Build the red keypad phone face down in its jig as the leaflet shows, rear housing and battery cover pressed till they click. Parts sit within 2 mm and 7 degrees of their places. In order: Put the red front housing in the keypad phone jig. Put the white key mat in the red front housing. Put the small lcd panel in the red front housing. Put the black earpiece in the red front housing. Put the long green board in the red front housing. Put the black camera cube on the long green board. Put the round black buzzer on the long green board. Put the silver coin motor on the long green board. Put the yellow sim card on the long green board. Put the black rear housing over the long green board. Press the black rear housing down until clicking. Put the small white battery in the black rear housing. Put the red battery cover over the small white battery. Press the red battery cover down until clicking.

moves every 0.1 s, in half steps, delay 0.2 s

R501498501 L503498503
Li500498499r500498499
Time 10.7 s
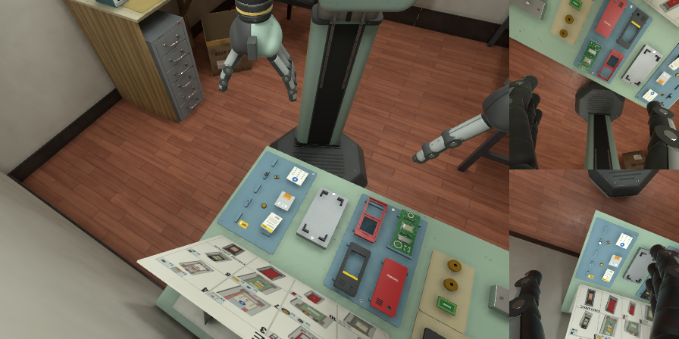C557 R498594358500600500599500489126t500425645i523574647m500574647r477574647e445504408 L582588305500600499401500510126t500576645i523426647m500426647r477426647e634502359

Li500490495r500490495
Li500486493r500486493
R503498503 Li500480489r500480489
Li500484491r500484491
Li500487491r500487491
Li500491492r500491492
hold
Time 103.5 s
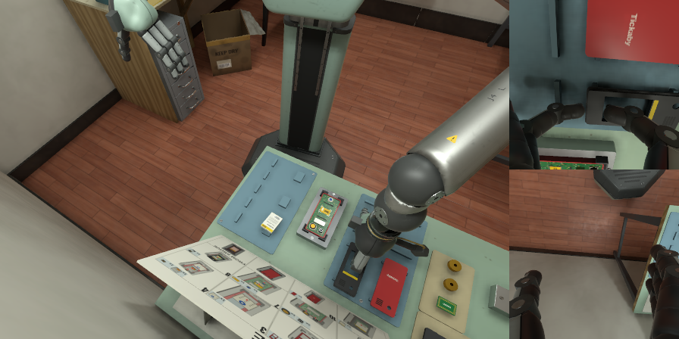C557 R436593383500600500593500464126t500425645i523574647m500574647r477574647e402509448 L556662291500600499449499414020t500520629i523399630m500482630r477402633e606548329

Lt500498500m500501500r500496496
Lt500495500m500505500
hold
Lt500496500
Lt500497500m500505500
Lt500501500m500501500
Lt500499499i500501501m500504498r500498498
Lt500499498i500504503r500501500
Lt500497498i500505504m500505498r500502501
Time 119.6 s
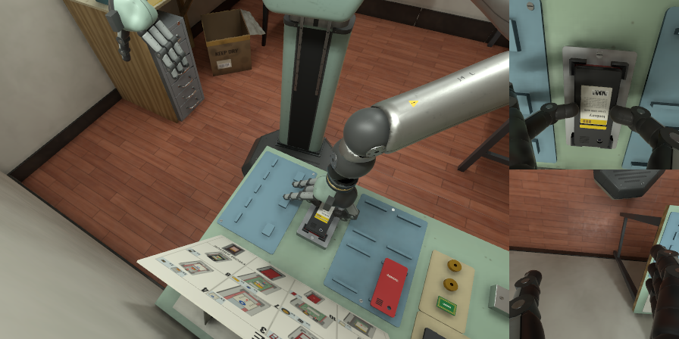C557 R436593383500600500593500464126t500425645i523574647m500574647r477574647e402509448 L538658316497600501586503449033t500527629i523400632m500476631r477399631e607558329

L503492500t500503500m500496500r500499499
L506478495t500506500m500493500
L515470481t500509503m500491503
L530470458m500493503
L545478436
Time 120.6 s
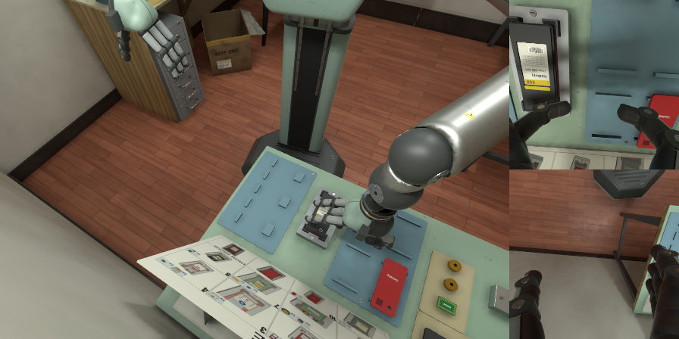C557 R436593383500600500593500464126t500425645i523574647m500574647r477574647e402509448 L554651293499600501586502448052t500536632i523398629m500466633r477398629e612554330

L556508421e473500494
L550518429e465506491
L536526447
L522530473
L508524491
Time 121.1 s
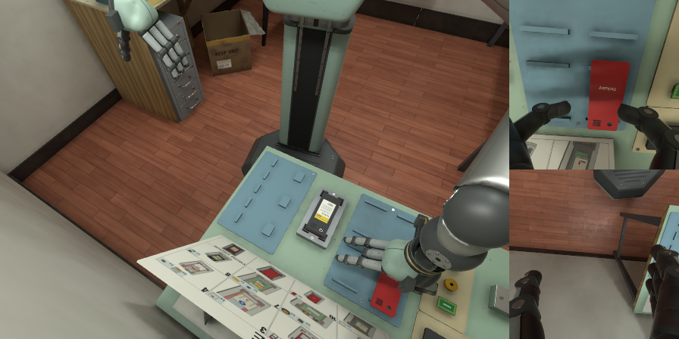C557 R436593383500600500593500464126t500425645i523574647m500574647r477574647e402509448 L567655273500600501586501448052t500536632i523398629m500466633r477398629e606555329

L504512499
hold
hold
hold
L499508501499500499500
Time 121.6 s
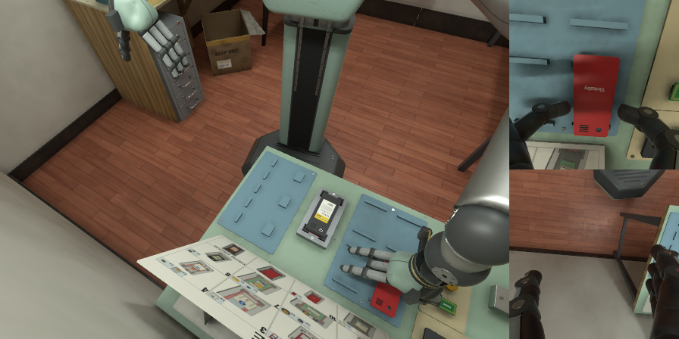C557 R436593383500600500593500464126t500425645i523574647m500574647r477574647e402509448 L568659271500600500586500448052t500536632i523398629m500466633r477398629e604557329

L497520503497500497500
L497522503
L500516503
L503508503
L501502501
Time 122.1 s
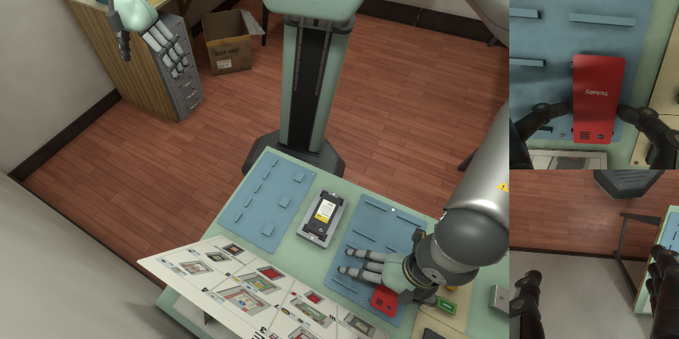C557 R436593383500600500593500464126t500425645i523574647m500574647r477574647e402509448 L568663271501600499586499448052t500536632i523398629m500466633r477398629e603559329

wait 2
Lt500498497m500501498
Lt500494497m500505497
hold
Lt500499500m500500499
Li500502502m500503500r500502502
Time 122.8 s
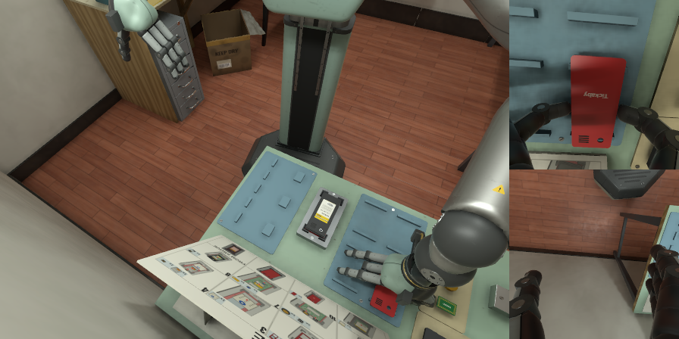C557 R436593383500600500593500464126t500425645i523574647m500574647r477574647e402509448 L568664271501600499586499448048t500533630i523398629m500468631r477398629e602560329

Li500505504r500504504
Li500506505m500504499r500505505
L503496503t500499500i500506505r500506505
L503492503i500506504m500502499r500503502
L500480503t500497498i500506504m500503499r500502501
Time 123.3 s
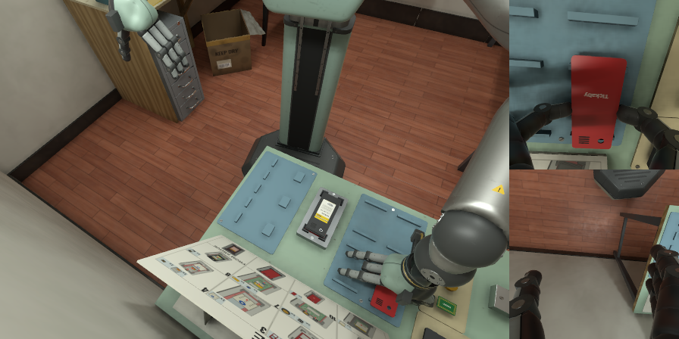C557 R436593383500600500593500464126t500425645i523574647m500574647r477574647e402509448 L568663271501600499586499448047t500534630i523403634m500469631r477402633e603560329

L497466505r500502502
L489448518r500505503
L477438534
L459452560i500501501r500502501
L441474581r500501501e508476501
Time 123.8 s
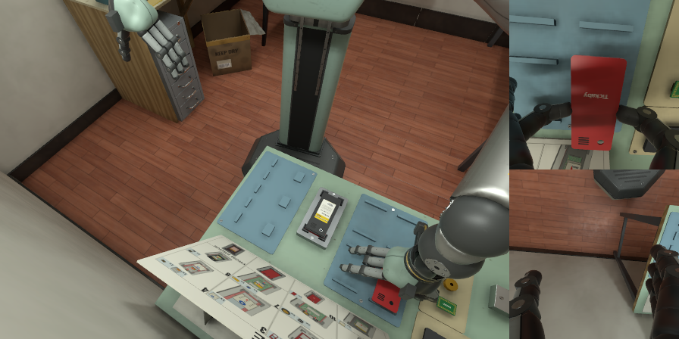C557 R436593383500600500593500464126t500425645i523574647m500574647r477574647e402509448 L565653275501600499586499448046t500533629i523408637m500469631r477408637e607554329

L436490591e497478500
L435496592501500501500e492490497
L432498595e485502495
L436504591e476510494
L442512583e471514494
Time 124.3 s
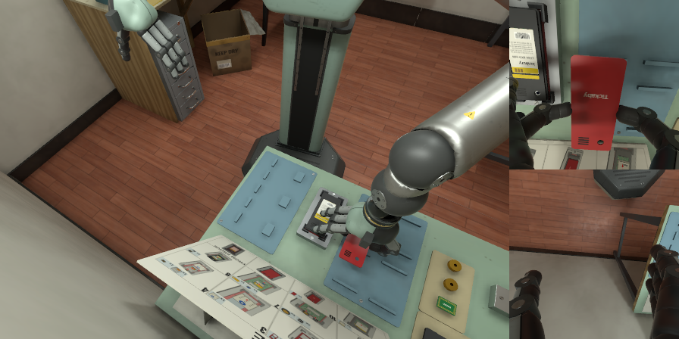C557 R436593383500600500593500464126t500425645i523574647m500574647r477574647e402509448 L548650298501600499586499449046t500533629i523409638m500469631r477409638e608550329

L452524569503500500500
L469532546
L486534523501500501500
L497520508
hold
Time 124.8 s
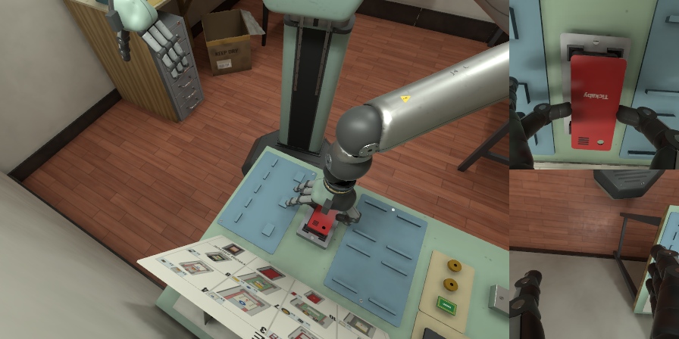C557 R436594383500600500593500464126t500425645i523574647m500574647r477574647e401509448 L537657313501600500586499449046t500533629i523409638m500469631r477409638e602555328

hold
hold
hold
L503502500503500500500
L503504500504500499500
L501506501
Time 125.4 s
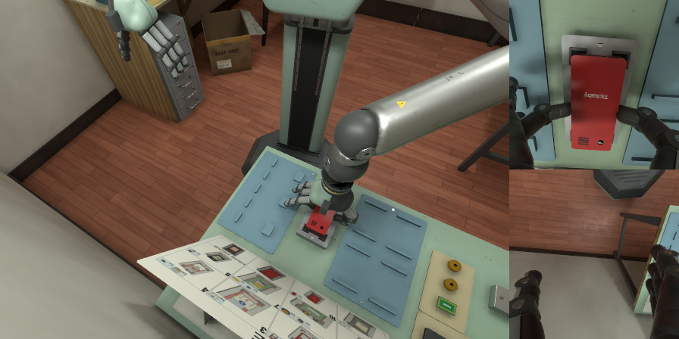C557 R436593383500600500593500464126t500425645i523574647m500574647r477574647e401509448 L537658313500600501586500449046t500533629i523409638m500469631r477409638e602556328

L500508500
L501506501
L501502501
L501500501
hold
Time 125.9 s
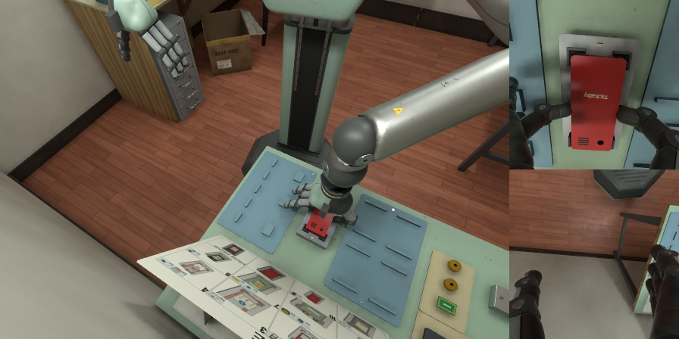C557 R436593383500600500593500464126t500425645i523574647m500574647r477574647e402509448 L537660313501600502586500449048t500534630i523409638m500468631r477409638e601557328

hold
Lt500499500m500502499
Lt500500501m500500501
Lt500501501m500499500
hold
Lt500501502m500499501
Lt500501503m500498502
Lt500502504m500498503
Li500499499m500498503r500499499
Lt500501501i500494496r500494495
Lt500501500i500493495r500493495
Lt500501499
L501498501t500501498
L501494501t500501499
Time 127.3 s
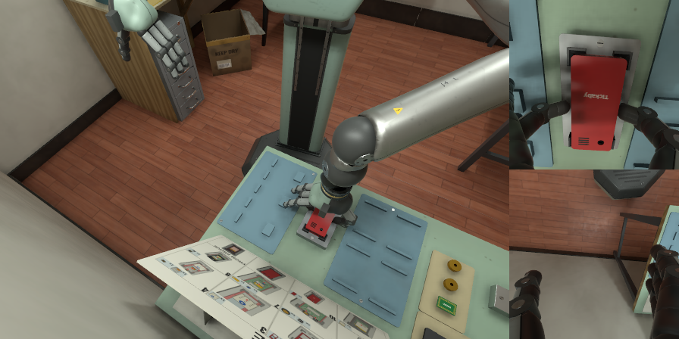C557 R436593383500600500593500464126t500425645i523574647m500574647r477574647e402509448 L537660313501600502586500449053t500535633i523404635m500465635r477404634e601557328

L501486501i500498499r500499499
L501480501t500500501i500497497r500497497
L501476501t500500501i500496497r500496497
L503482500
L501490501r500498498
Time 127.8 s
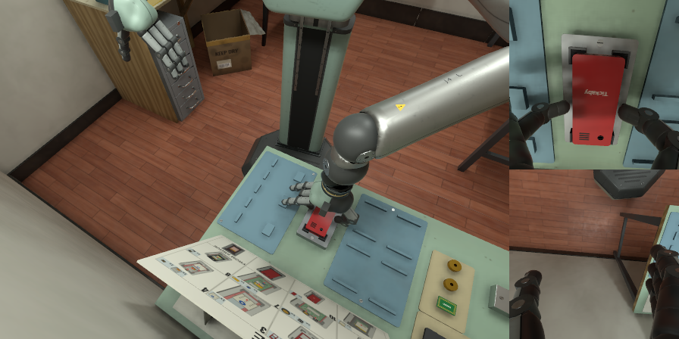C557 R436593383500600500593500464126t500425645i523574647m500574647r477574647e402509448 L537657313501600502586500449054t500536632i523401632m500465635r477401632e601555328

L501496501i500499499r500499499
hold
hold
L501500501500534500500t500497496m500503496
L501500501500566500500t500497499i500500499m500504499r500502501
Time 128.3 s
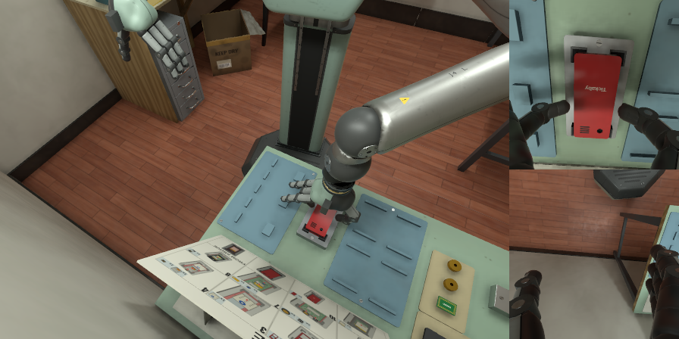C557 R436593383500600500593500464126t500425645i523574647m500574647r477574647e402509448 L537655313501600502586500449054t500537633i523399630m500465635r477398629e602555328

L501500501500578503500t500499498i500498498m500501498r500499500e489480496
L503502503500576503500t500499500i500498498m500501500
L503502503500578503500t500499501i500499499m500502499r500502502
L503502503500576503500t500499498i500497497m500500498r500499500
L501500501499578501500t500499500i500498498m500502499r500502502
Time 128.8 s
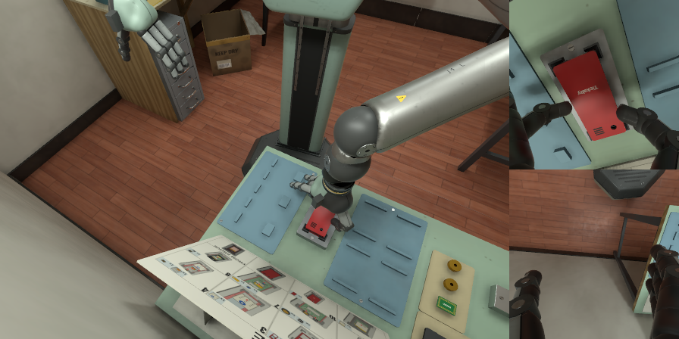C557 R436593383500600500593500464126t500425645i523574647m500574647r477574647e401508448 L537656313501600501542501409049t500534631i523400632m500468633r477398629e600551328

L501500501499578501500t500500498i500496496m500499498r500499499
L501500501500578503500i500497498m500499499
L501500501500574503500e492482499
L501504501499556501500i500496496r500499499
L501506501499538501500
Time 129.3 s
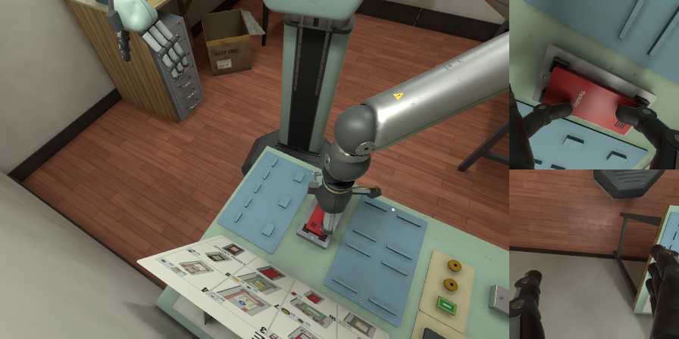C557 R436593383500600500593500464126t500425645i523574647m500574647r477574647e401509448 L537656313500600501471501404047t500533629i523400632m500468631r477398630e599547327

L501510501500518500500i500498498
L503514500500506500500t500501501
L503518503t500501501
L504520502t500501501
L504520502m500501502
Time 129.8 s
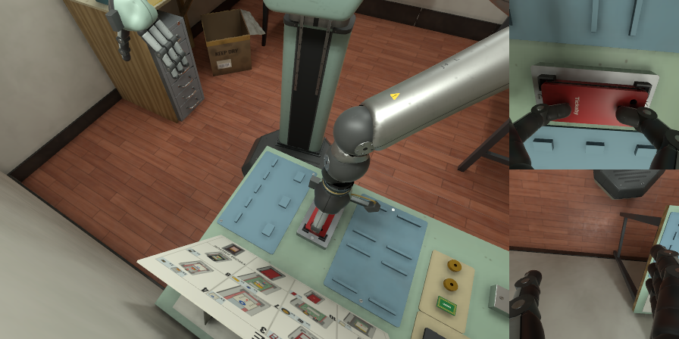C557 R436593384500600500593500464126t500425645i523574647m500574647r477574647e401509447 L537657313500600500449500414048t500533628i523397629m500467629r477398629e598547327

Lm500501503
L503516503t500500502
L503512503m500502504
L503504503
L504498502m500502504
L504492502t500501502m500501504
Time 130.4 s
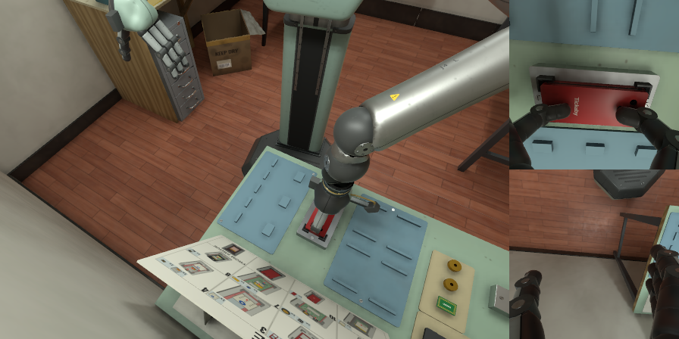C557 R436594383500600500593500464126t500425645i523574647m500574647r477574647e401509447 L537658313500600500448500414048t500533628i523397629m500468630r477398629e598547327

L504486502m500501503
L501488501t500501500
Lm500500498
Lt500500499
hold
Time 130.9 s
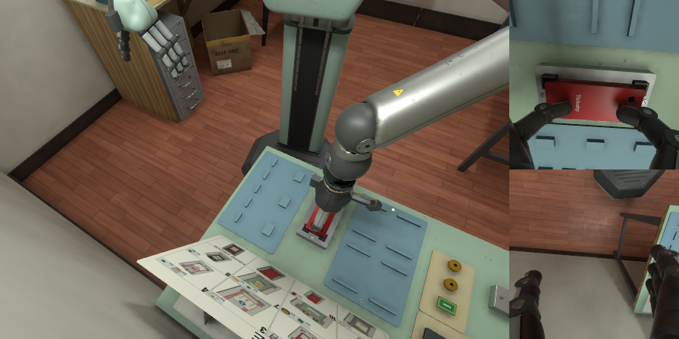C557 R436593383500600500593500464126t500425645i523574647m500574647r477574647e401509448 L537656313500600500449500414047t500534629i523397629m500469632r477398629e599545327

L501496501t500502502m500496502
L501484501t500506508m500493508
L503466503t500510513m500490512
L508444506t500511513m500490512
L519428513t500512509m500490508
L537420521t500511505m500490504
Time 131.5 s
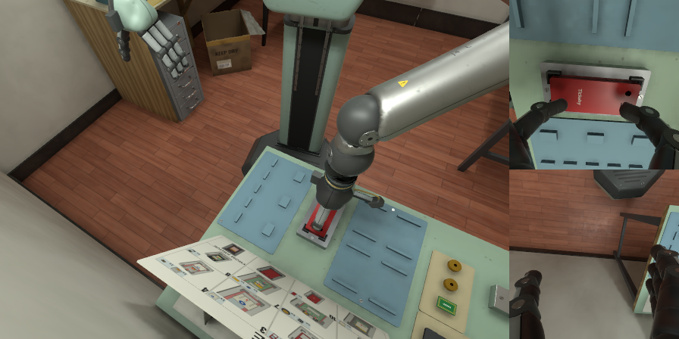C557 R436593383500600500593500464126t500425645i523574647m500574647r477574647e401509448 L538649314500600500449500414067t500543640i523397629m500458643r477398629e601542328

L553422530t500512502m500489502e561456521
L562436534t500510500m500490500e565462525
L562450534m500493500e564472527
L546466528
L530478519
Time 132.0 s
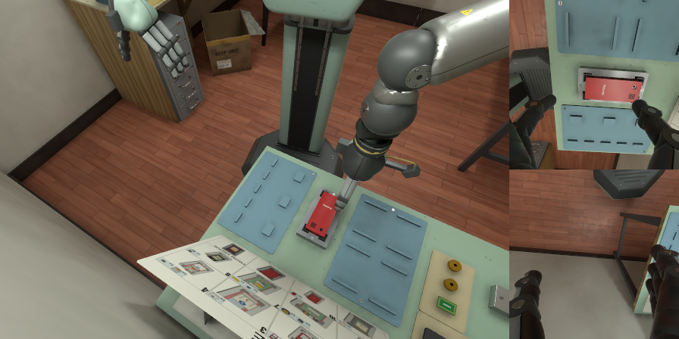C557 R436593383500600500593500464126t500425645i523574647m500574647r477574647e402509448 L551631321500600499449499414097t500559645i523397629m500444647r477398629e618531334

L514490509
hold
L501498501
hold
hold
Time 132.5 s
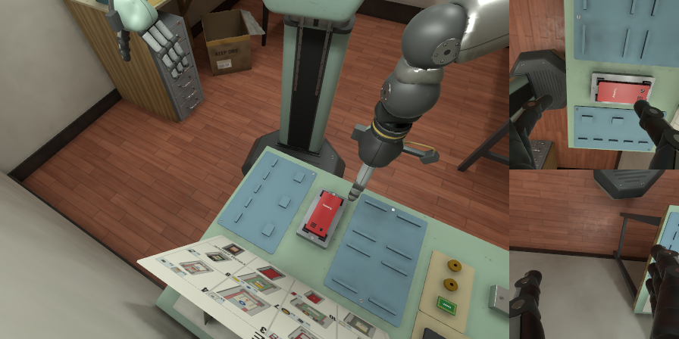C557 R436593383500600500593500464126t500425645i523574647m500574647r477574647e402509448 L555628323500600500449500414099t500559645i523397629m500442647r477398629e622530336

hold
hold
hold
hold
hold
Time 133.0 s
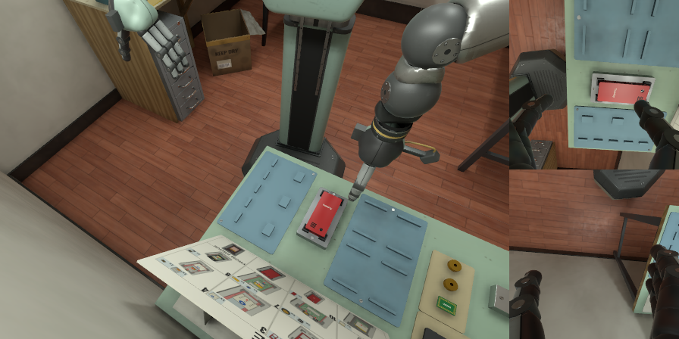C557 R436593383500600500593500464126t500425645i523574647m500574647r477574647e402509448 L555628323500600500449500414099t500559645i523397629m500442647r477398629e622530336

hold
hold
hold
hold
hold
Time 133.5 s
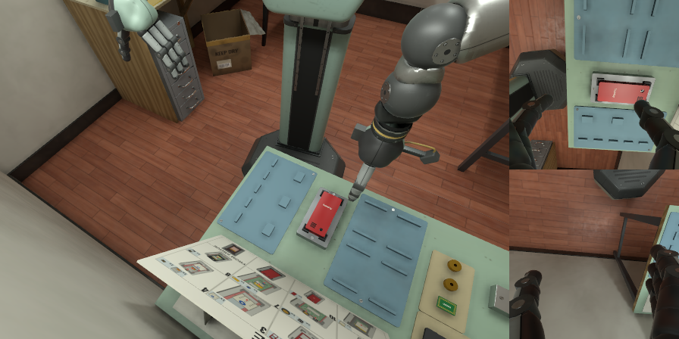C557 R436593383500600500593500464126t500425645i523574647m500574647r477574647e402509448 L555628323500600500449500414099t500559645i523397629m500442647r477398629e622530336

done
